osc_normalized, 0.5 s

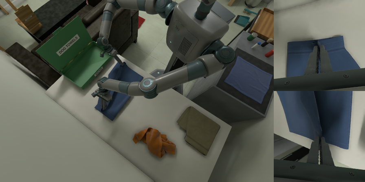R 419 -294 53, -26 54 -80, 10 -81 -57, 5. L 769 -50 40, 40 30 -87, 35 -92 -16, 6. Base. Camera 716 285 1112, -22 -25 -94, -80 60 3

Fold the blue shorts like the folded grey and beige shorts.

[0.021, -0.054, -0.099, 0.033, 0.010, 0.003, 1.00, 0.016, -0.047, -0.052, 0.020, -0.022, 0.005, 0.93, 0.000, 0.000, 0.000]
